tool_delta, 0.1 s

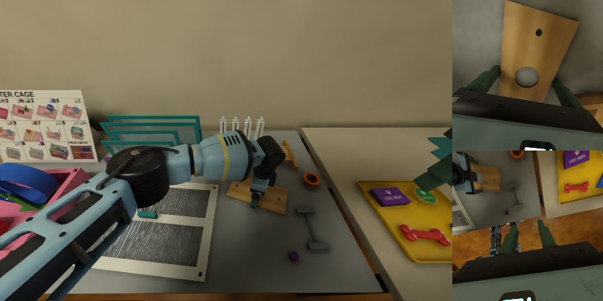R 329 194 127, 0 100 1, 100 0 0, 40. L 116 505 290, 0 100 0, 35 0 94, 110. Base. Head 0 45. Camera 1277, 0 71 71, 100 0 0

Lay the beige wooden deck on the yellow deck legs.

R500500500 L500500502500500500460 B500500500 E499500
